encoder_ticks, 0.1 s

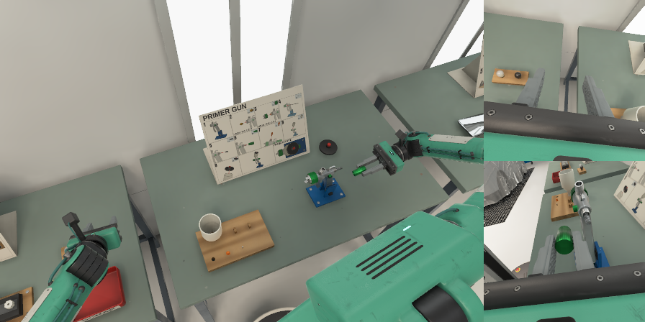R joints 38 88 -82 86 -1 75 -130, 399 -487 191, 20 95 -22, 98 -21 -5, 23. L joints 113 71 -124 122 47 -39 -122, 616 323 338, 74 -20 -65, -27 -96 0, 53. Torso joints 818. Base. Camera 114 189 1180, 46 -29 -84, -55 -84 -1
2483,3054,1110,3026,2032,2904,572,23,3332,2855,636,3437,2588,1604,663,53,818,0,0,2048

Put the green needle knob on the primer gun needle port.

2473,2968,1118,2881,2074,3014,494,0,3333,2857,636,3438,2587,1604,663,53,818,0,0,2048
